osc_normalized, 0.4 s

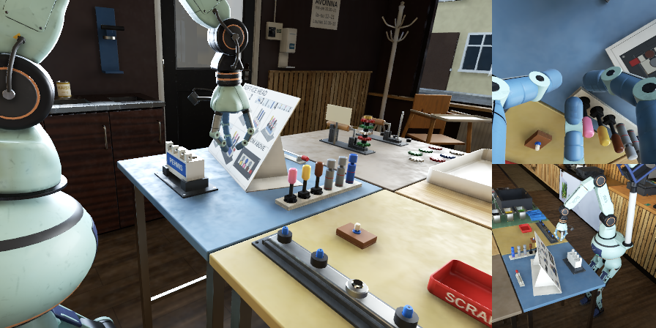R 383 -89 158, 9 0 -100, 99 11 9, 22, tips 0 -21 144, 16 9 143, -15 9 143. Base. Camera -114 -675 378, 65 69 -33, 74 -67 4

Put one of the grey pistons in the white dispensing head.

[0.336, -0.467, 0.018, -0.003, -0.125, 0.206, 0.41, 0.000, 0.000, 0.000, 0.000, 0.000, 0.000, 0.000, 0.000, 0.000, 0.000, 0.000, 0.000]
